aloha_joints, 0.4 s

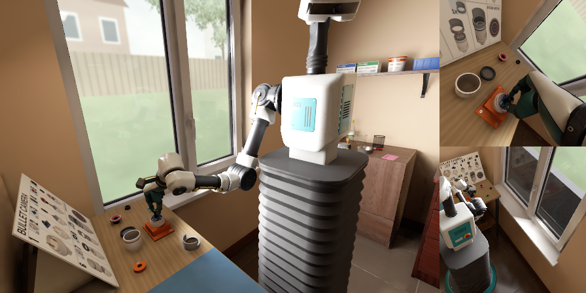R joints 22 3 90 -35 -102 70, 473 -351 84, 0 0 -100, 16 -99 0, 7, tips 15 31 124, 16 61 126, 7 45 63, -10 42 56, -22 42 51. Torso joints 389. Base. Camera 742 326 520, -64 -72 -28, -74 68 -5
[0.382, 0.050, 1.576, -0.604, -1.772, 1.217, 0.07, 0.015, 0.031, 0.124, 0.016, 0.061, 0.126, 0.007, 0.045, 0.063, -0.010, 0.042, 0.056, -0.022, 0.042, 0.051, 0.389, 0.000, 0.000, 0.000]

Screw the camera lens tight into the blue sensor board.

[0.188, 0.245, 1.870, -0.111, -1.499, 0.584, 0.10, 0.015, 0.029, 0.124, 0.016, 0.065, 0.126, 0.007, 0.043, 0.069, -0.010, 0.040, 0.061, -0.021, 0.039, 0.055, 0.389, 0.000, 0.000, 0.000]
